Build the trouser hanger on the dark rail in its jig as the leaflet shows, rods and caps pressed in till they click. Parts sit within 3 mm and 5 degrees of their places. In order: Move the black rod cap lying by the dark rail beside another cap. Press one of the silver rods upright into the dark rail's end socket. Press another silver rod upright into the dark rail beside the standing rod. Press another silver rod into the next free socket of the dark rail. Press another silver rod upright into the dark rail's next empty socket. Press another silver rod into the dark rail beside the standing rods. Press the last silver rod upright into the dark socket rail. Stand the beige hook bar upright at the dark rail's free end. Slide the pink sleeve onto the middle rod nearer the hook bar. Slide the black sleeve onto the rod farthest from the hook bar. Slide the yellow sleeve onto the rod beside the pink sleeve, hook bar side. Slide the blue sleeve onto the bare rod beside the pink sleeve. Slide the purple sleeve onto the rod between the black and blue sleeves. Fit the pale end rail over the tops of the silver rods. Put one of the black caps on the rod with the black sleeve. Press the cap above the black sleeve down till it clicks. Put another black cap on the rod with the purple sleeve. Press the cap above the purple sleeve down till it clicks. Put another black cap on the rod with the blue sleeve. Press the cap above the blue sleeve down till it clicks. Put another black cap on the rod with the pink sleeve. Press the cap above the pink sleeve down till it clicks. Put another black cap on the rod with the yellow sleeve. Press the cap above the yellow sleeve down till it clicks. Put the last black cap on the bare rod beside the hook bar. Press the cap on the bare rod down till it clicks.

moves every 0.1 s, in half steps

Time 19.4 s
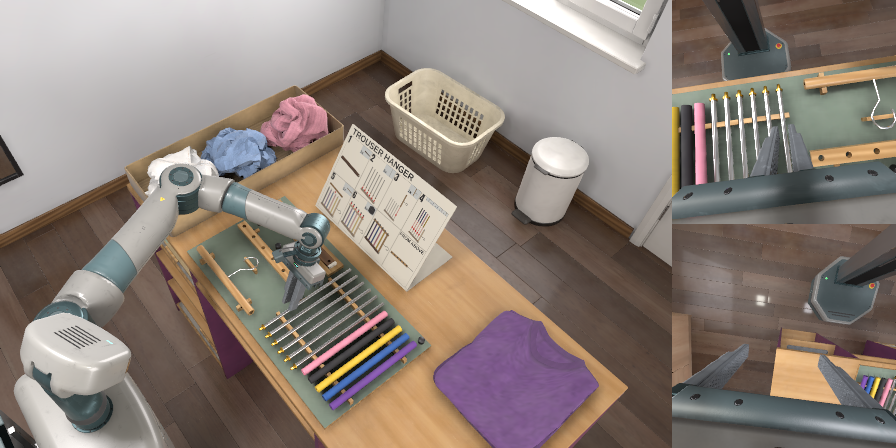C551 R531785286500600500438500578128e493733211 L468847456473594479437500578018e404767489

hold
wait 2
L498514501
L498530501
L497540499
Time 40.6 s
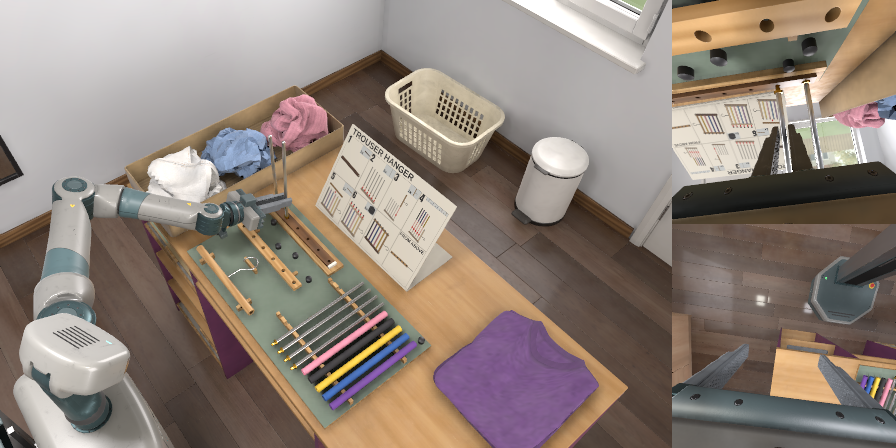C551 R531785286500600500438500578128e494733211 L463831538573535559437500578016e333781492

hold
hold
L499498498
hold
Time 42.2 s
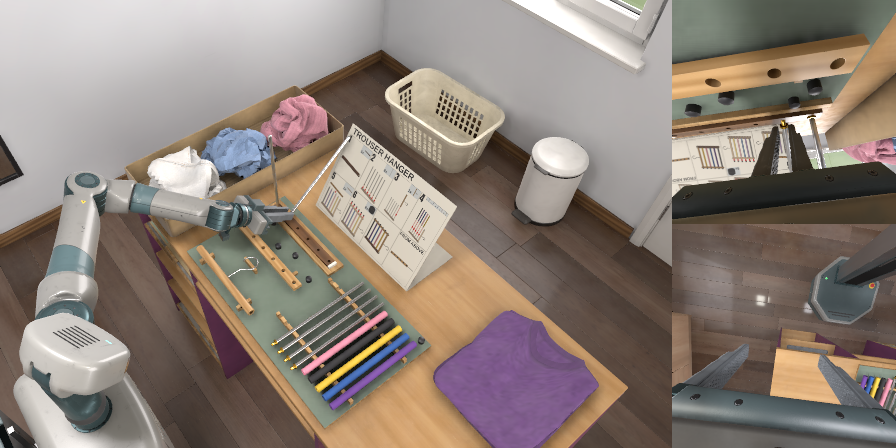C551 R531784286500600500438500578128e494733211 L463847538564557551437500578016e340779494

L497502499
hold
hold
L499498498500500500484
hold
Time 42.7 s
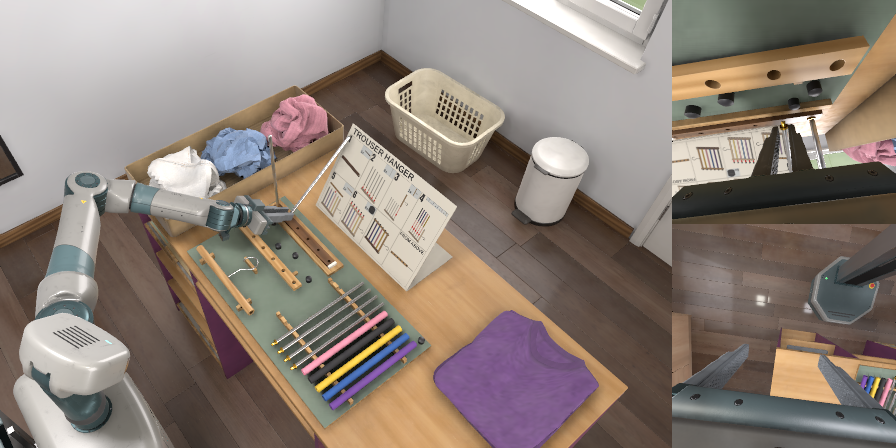C551 R531784286500600500438500578128e494733211 L463848538564557551437500578016e340779494

hold
hold
L500504500
L498514501498500501500
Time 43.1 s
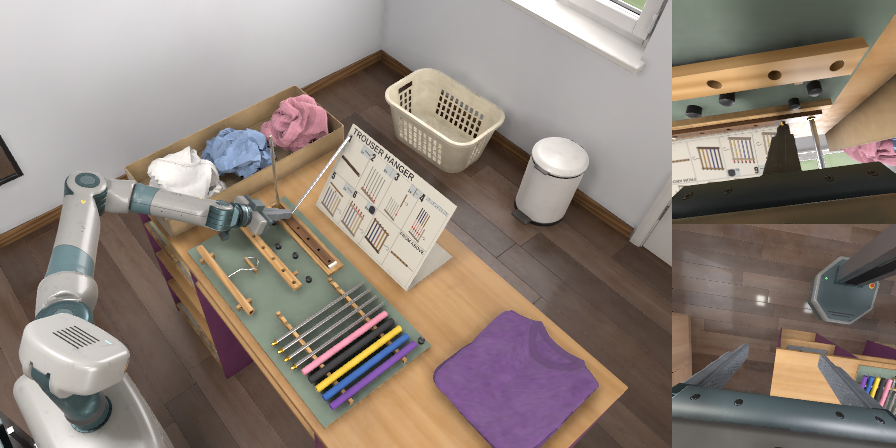C551 R531784286500600500438500578128e494733211 L463848538564557551437500578000e340779494

L498526501
L500536500498500504500
L501538502
hold
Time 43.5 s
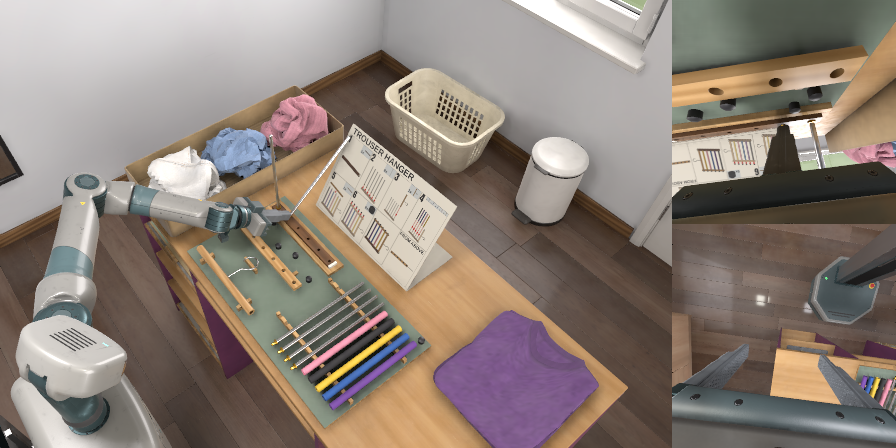C551 R530784285500600500437500578128e494733211 L462849537564558551437500578000e341780494

L504524507
L506508506498500501500
L506494506
L506484506500500500500
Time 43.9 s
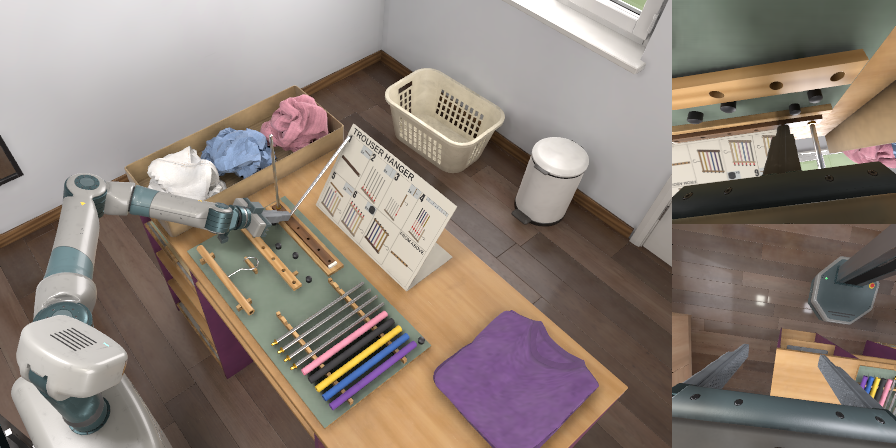C551 R531785285500600500437500578128e494734211 L462849537564558551437500578000e340780494

L506480506
hold
hold
hold
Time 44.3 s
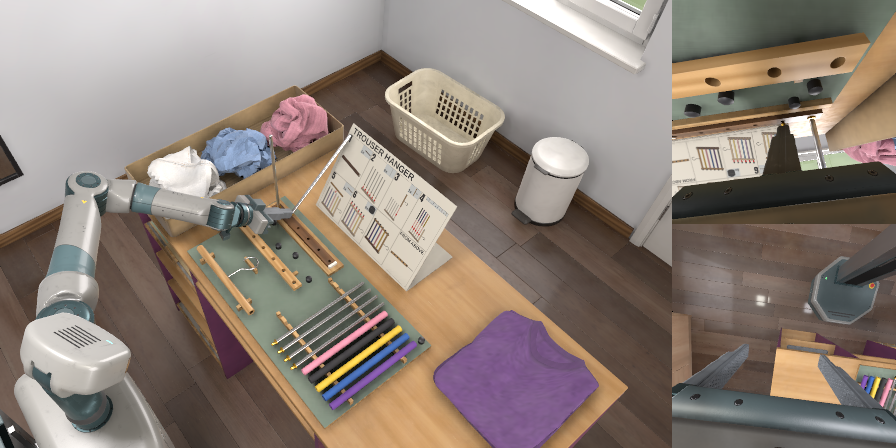C551 R531785286500600500438500578128e494733211 L463847538564558551437500578000e341779494

hold
hold
hold
hold
L491482489499498503524
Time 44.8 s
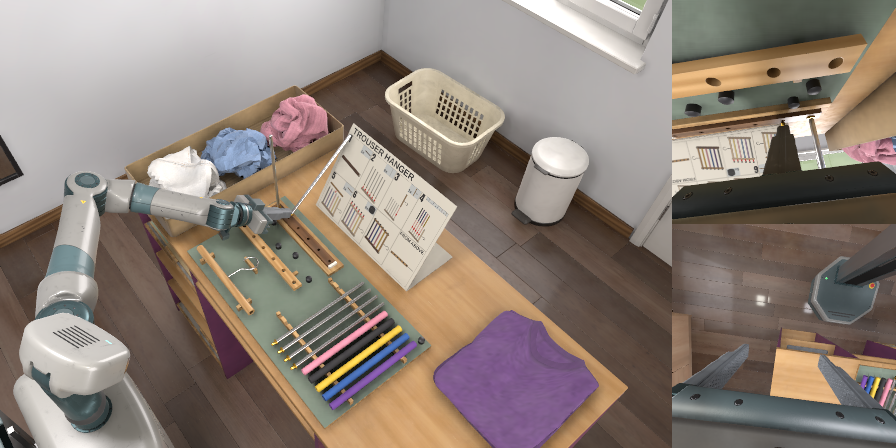C551 R531784286500600500438500578128e494733211 L463847538564558551437500578000e340779494

L487468482498494508500e499474503
L501456481495486519500e531462510
L519456489492480527500e573458516
L536456495492476534500e609454518
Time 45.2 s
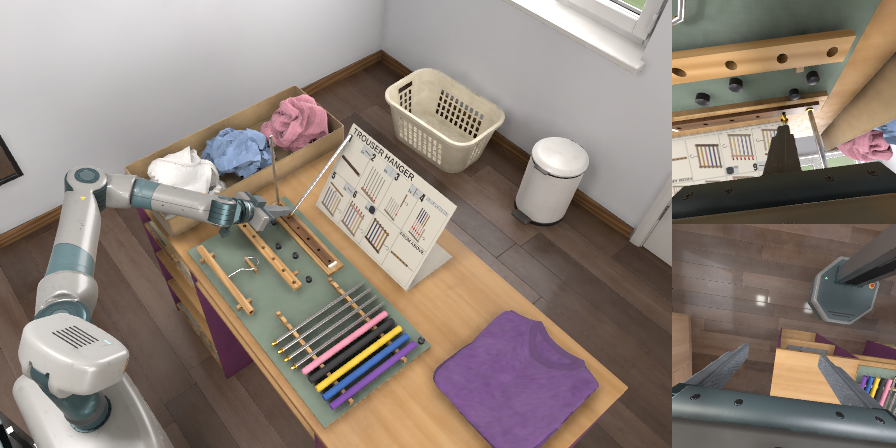C551 R530784286500600500438500578128e494733211 L463841536556564554433496574003e344774495

L544460500490476540500
L542462506490474540500
L540462514490474540500
L534466524490474540500
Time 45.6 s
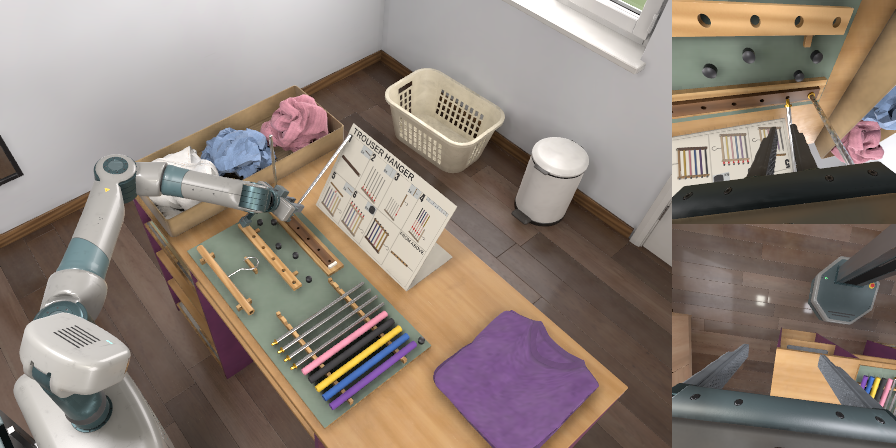C551 R531785286500600500438500578128e494733211 L470835537532577556425484564024e365766497

L533472534490474540500
L530478541491474537500
L528480542492476534500
L521484537495480528500
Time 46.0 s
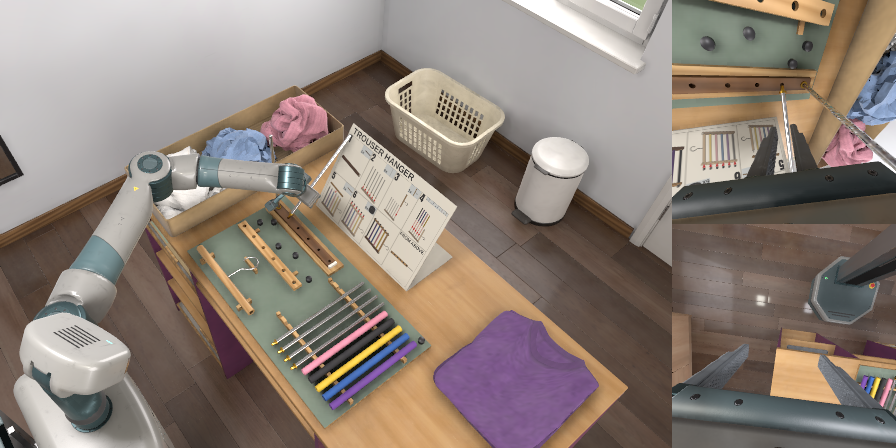C551 R531785286500600500438500578128e494733211 L476831543506584554421470554024e388762494

L515488526496486521500
L506492515
hold
hold
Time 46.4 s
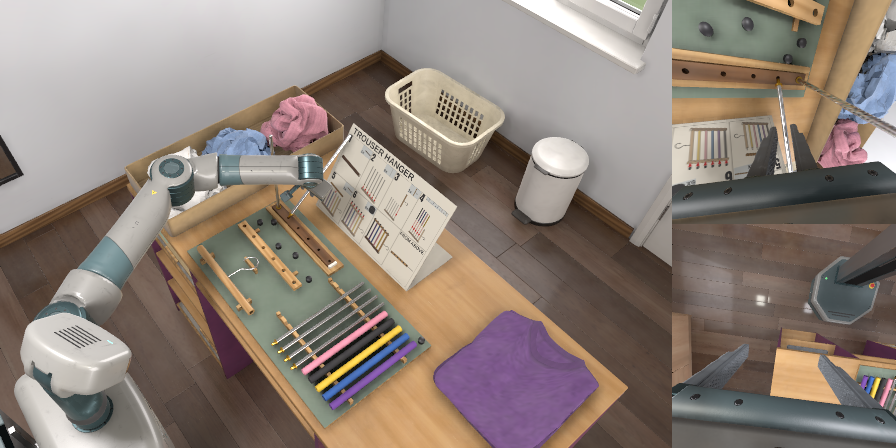C551 R531785286500600500438500578128e494733211 L478830547494585552421464550024e399761491

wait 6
L496500500
hold
hold
hold
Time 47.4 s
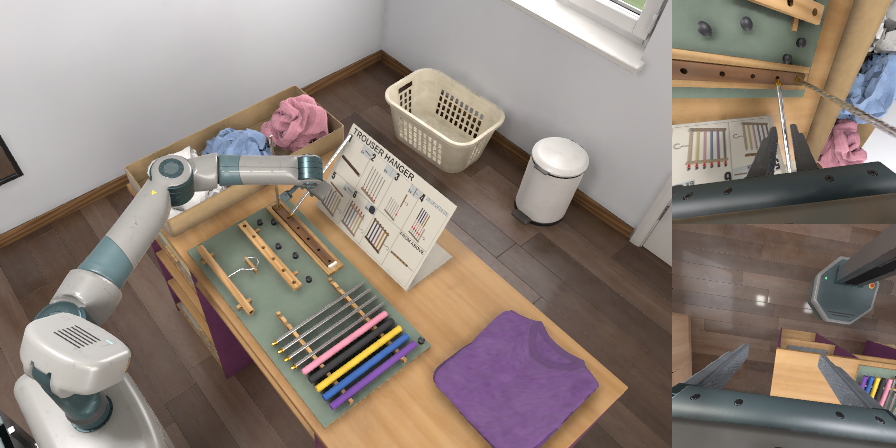C551 R531785286500600500438500578128e494733211 L478830547494585552421464550024e399761491

L495512507
L494524515
L495532519
L495532519e514514497
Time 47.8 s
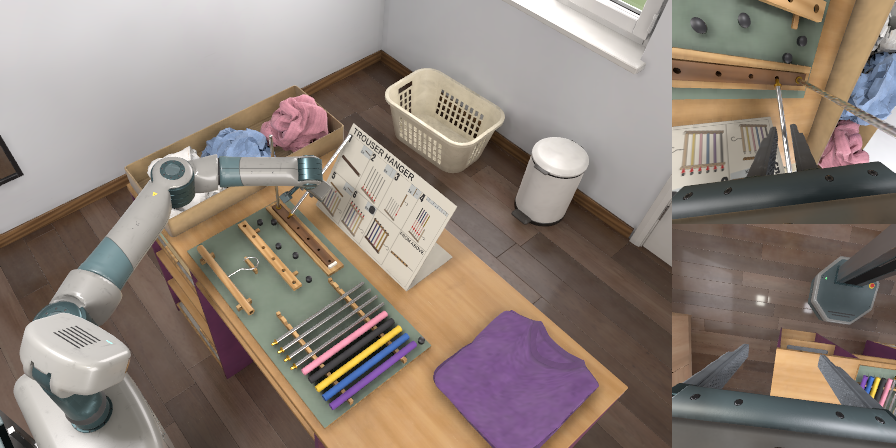C551 R531785286500600500438500578128e494733211 L477833549494585552421464550024e400763491

L495520512500500500500
L495510507
hold
hold
